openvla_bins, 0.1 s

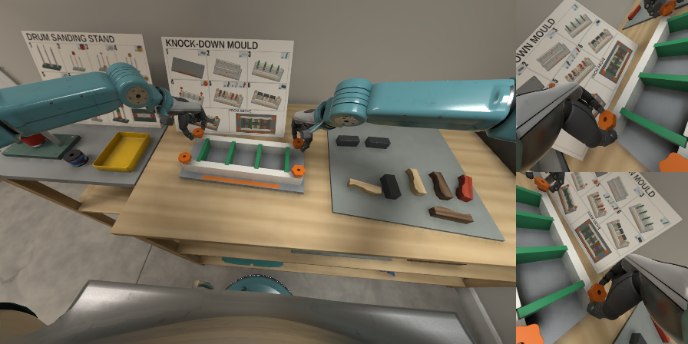R 128 -95 542, 0 57 82, -33 -77 54, 24, tips 14 19 124, 14 73 125, 7 44 68. L -201 -134 570, -1 57 82, -55 68 -48, 24, tips 15 -20 124, 15 -72 125, 7 -45 63. Base. Camera 1291, 0 -57 -82

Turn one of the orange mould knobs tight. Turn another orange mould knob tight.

128 128 128 128 112 106 64 128 128 128 128 128 128 128 128 129 128 128 128 128 111 104 62 128 128 128 128 128 128 128 128 128 128 128 128
